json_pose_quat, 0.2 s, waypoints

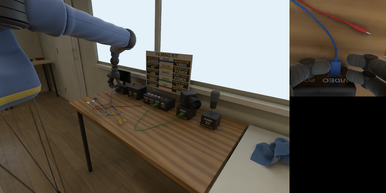R 916 4 50, 2 10 -100, 30 95 10, 27, tips 0 -24 159, 15 24 160, -15 26 160. Base. Camera -228 -840 540, 84 39 -38, 42 -91 -1
{"arm": {"position": [0.916, 0.004, 0.050], "rotation": [0.000, 0.154, 0.987, 0.050], "gripper": 0.027, "thumb": [0.000, -0.024, 0.159], "index": [0.015, 0.024, 0.160], "middle": [-0.015, 0.026, 0.160]}, "base": [0.000, 0.000, 0.000]}

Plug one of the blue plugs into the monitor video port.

{"arm": {"position": [0.901, 0.008, 0.076], "rotation": [0.014, 0.137, 0.988, 0.070], "gripper": 0.012, "thumb": [0.000, -0.016, 0.154], "index": [0.015, 0.017, 0.157], "middle": [-0.015, 0.018, 0.157]}, "base": [0.000, 0.000, -0.001]}
